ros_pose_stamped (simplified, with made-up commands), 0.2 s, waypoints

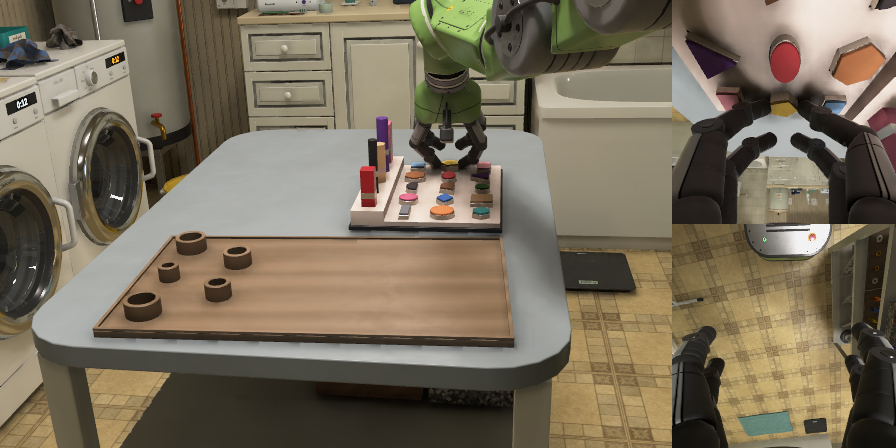R 388 -28 127, 0 0 -100, 0 100 0, 126, tips 18 -74 147, 18 74 147, -18 74 147, -18 -74 147. L 648 492 39, 52 9 -85, -17 99 0, 24, tips 19 20 147, 18 -20 147, -18 -15 145, -18 15 146. Base. Camera -523 235 401, 87 33 -37, 34 -94 -5
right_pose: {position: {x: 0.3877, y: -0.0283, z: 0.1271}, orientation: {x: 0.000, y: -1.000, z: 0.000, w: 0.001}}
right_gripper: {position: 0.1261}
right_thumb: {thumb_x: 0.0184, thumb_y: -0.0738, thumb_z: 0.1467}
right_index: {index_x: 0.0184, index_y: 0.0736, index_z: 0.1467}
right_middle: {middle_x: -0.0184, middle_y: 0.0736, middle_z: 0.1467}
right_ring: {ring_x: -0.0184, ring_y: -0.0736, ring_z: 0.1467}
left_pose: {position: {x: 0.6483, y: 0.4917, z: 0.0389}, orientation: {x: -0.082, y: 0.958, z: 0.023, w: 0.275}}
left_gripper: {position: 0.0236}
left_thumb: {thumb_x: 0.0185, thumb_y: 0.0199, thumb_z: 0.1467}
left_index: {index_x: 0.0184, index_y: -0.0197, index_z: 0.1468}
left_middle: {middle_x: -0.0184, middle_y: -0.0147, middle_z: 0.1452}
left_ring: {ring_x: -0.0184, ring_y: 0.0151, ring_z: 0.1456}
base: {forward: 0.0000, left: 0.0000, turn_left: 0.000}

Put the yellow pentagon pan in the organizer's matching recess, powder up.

right_pose: {position: {x: 0.3877, y: -0.0281, z: 0.1271}, orientation: {x: 0.000, y: -1.000, z: 0.001, w: 0.001}}
left_pose: {position: {x: 0.6486, y: 0.4919, z: 0.0386}, orientation: {x: -0.082, y: 0.958, z: 0.024, w: 0.275}}
left_gripper: {position: 0.0255}
left_thumb: {thumb_x: 0.0185, thumb_y: 0.0209, thumb_z: 0.1468}
left_index: {index_x: 0.0184, index_y: -0.0212, index_z: 0.1468}
left_middle: {middle_x: -0.0184, middle_y: -0.0157, middle_z: 0.1452}
left_ring: {ring_x: -0.0184, ring_y: 0.0162, ring_z: 0.1455}
base: {forward: 0.0000, left: 0.0001, turn_left: 0.000}
